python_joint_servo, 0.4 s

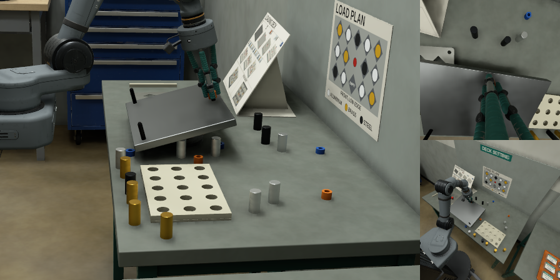R joints -31 14 15 110 -19 46 -44, 584 177 957, 28 0 -96, 78 -59 22, 22. Torso joints 701. Base. Camera 241 -1686 1483, 17 93 -33, 99 -17 5
arm.servo_j([-0.539, 0.236, 0.266, 1.916, -0.335, 0.803, -0.760])
arm.gripper.move(0.022)
torso.move(0.701)
base.move(0.000, 0.000, 0.000)

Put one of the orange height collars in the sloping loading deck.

arm.servo_j([-0.537, 0.238, 0.278, 1.927, -0.326, 0.777, -0.755])
arm.gripper.move(0.013)
